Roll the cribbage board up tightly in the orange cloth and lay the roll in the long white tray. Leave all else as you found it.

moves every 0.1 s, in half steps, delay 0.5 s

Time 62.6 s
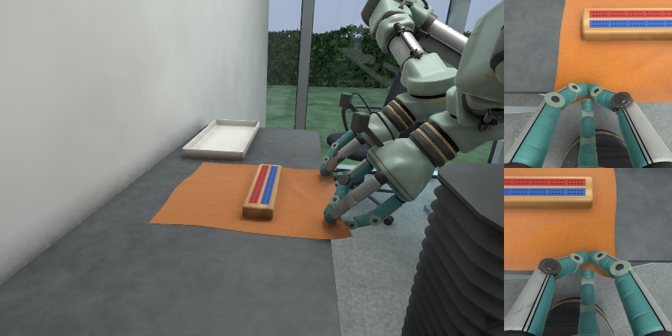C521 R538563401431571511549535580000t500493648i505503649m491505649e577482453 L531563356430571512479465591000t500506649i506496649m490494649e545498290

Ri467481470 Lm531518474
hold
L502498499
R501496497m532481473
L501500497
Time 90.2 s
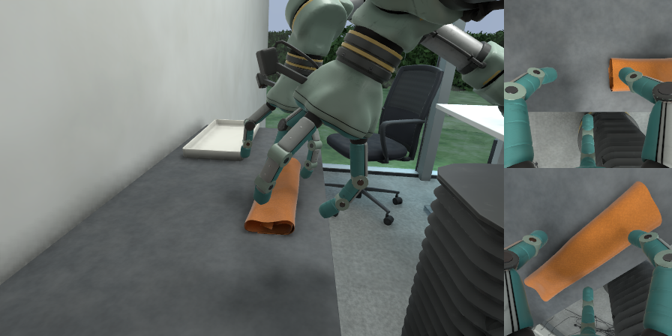C521 R513552387486599506599513507114t500435647i556532647m444532647e569484433 L511542332458590507469479593090t500553647i545473647m454473647e560492261

hold
hold
hold
hold
R501496504
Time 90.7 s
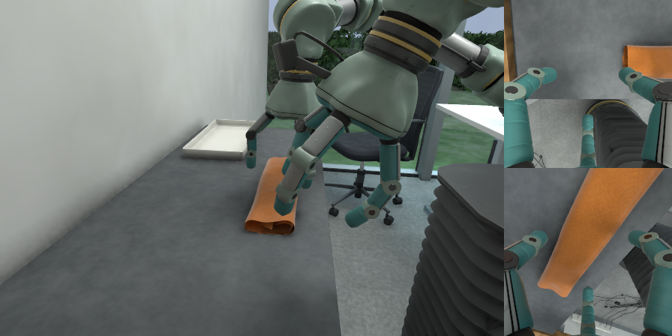C521 R515554382496600501599505483114t500435647i556532647m444532647e567486431 L515541326460591507469480593090t500553647i545473647m454473647e563492257

L503496503
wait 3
R503504501
R504512500
R504524500
R504532500
R503536501
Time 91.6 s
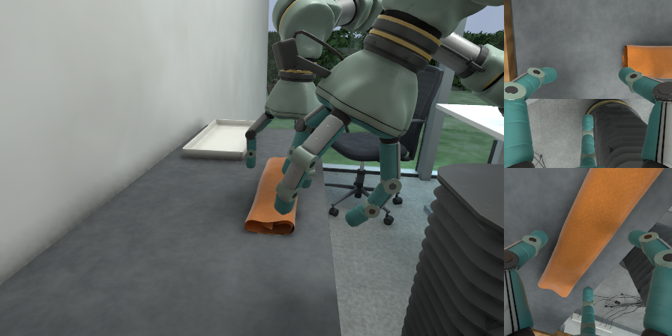C521 R515554382496600501599505484114t500435647i556532647m444532647e567486432 L515541326460591506469480593090t500553647i545473647m454473647e563492257

R503534501
R503526501
R503518501
hold
hold
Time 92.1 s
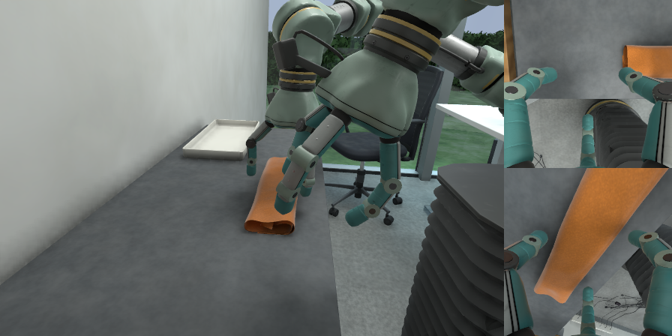C521 R515559382496600501599505484114t500435647i556532647m444532647e566489432 L515541326460591507469480593090t500553647i545473647m454473647e563492257

R503498501
hold
hold
Rt500512501
Rt500513501
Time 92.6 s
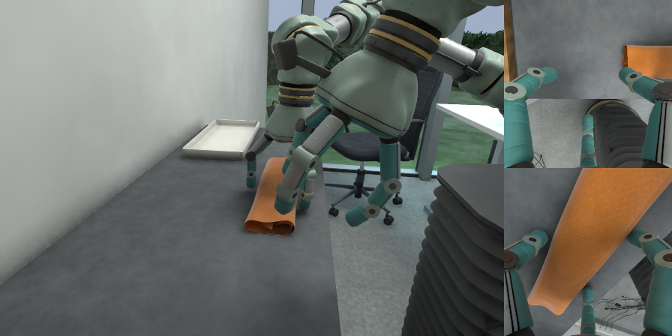C521 R515564382496600501599505484114t500435647i556532647m444532647e565491433 L515541326460591506469480593090t500553647i545473647m454473647e563492257

Rt500514501
Rt500515499
Rt500514499
Rt500513499
Rt500510500
Rt500509500
Rt500509500
Rt500509499
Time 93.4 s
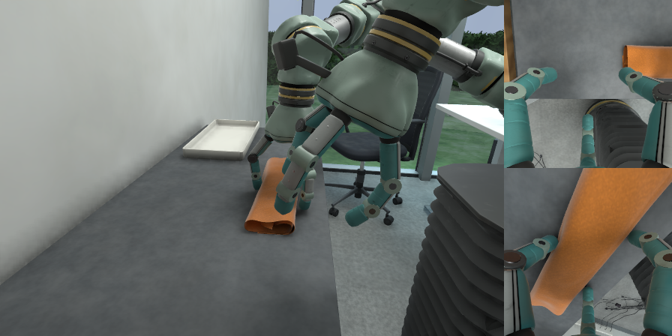C521 R515564382495600501599505484102t500453648i556532647m444532647e565491433 L515541326460591506469480593090t500553647i545473647m454473647e563492257

Rt500509499
Rt500510499
hold
Rt500510499
Rt500511498i500498500
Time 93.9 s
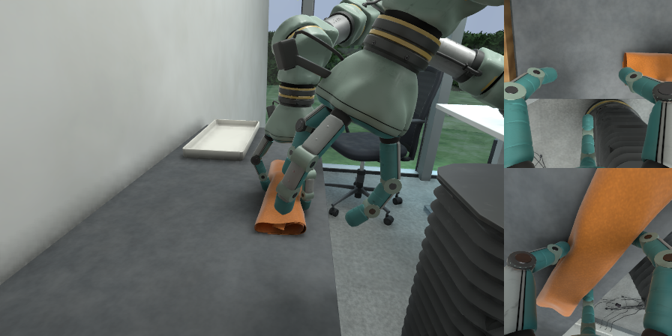C521 R515564382495600501599505484093t500466648i557533647m444533647e565491433 L515541326460591506469480593090t500553647i545473647m454473647e563492257

hold
R503492501t500512497
R501482502t500514496
R495464504t500514495
R491448505t500515494
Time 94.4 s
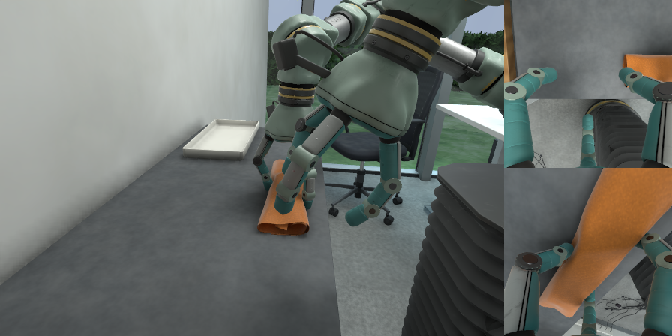C521 R515563382495600501599505484093t500470649i557536647m444536647e565491433 L515541326460591506469480593090t500553647i545473647m454473647e563492257

R486434514t500515494
R482424524t500515494
R475422540
R472426554499500503500
R467440571
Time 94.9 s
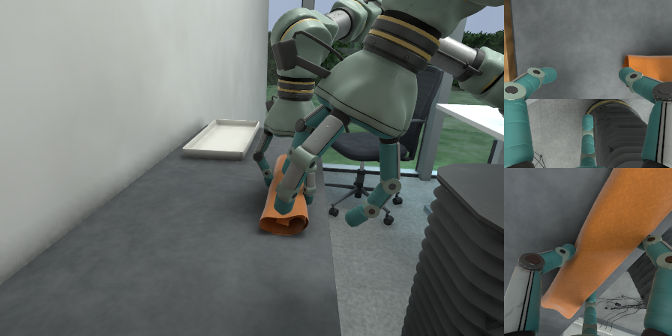C521 R514559382496600501599505484093t500473648i556539646m443539646e565489432 L515541326460591506469480593090t500553647i545473647m454473647e563492257

R465454587501498504500
R461468599501498504500t500513495
R461478603502498506500
R460484608500500506500
R460486608501500508500t500513496
